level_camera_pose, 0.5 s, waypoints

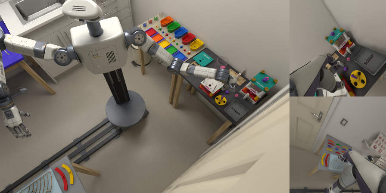R -673 872 312, 0 100 0, 30 0 -95, 96, tips 15 -12 123, 21 106 124, 4 106 125, -13 107 122, -28 104 102. L 510 1102 637, -1 100 2, -92 0 -38, 40, tips 15 -18 125, 23 -73 125, 6 -73 125, -9 -40 66, -21 -39 59. Base. Camera 1276, -5 88 47, 100 6 0
R332718328500600500530500405096t500500500i500500500m500500500r500500500l500500500 L628776409499600502408500462040t500500500i500500500m500500500r500500500l500500500 B500500500

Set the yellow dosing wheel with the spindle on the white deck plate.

L629803405500600499405500470040t500499500i500499500m500499500
